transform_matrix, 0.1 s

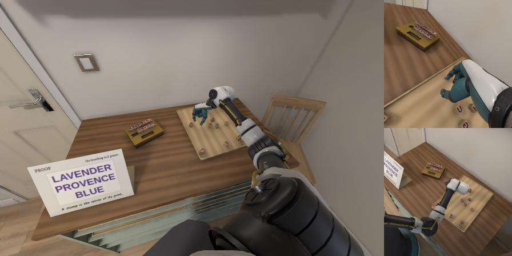R 506 -483 941, -4 24 -97, 99 16 0, 18, tips 15 24 124, 15 70 125, 6 43 74, -10 40 66, -21 39 59. Base. Head -40 42. Camera 68 -60 1470, 55 -47 -69, -64 -77 1
matrix: -0.158 0.986 -0.045 0.506 0.956 0.164 0.243 -0.483 0.247 -0.005 -0.969 0.941; gripper: 0.018; thumb: 0.015 0.024 0.124; index: 0.015 0.070 0.125; middle: 0.006 0.043 0.074; ring: -0.010 0.040 0.066; little: -0.021 0.039 0.059
base: 0.000 0.000 0.000
head: -0.698 0.740

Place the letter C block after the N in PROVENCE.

matrix: -0.185 0.981 -0.061 0.473 0.936 0.195 0.292 -0.532 0.298 -0.003 -0.955 0.935; thumb: 0.016 0.024 0.124; ring: -0.010 0.040 0.065
head: -0.695 0.739
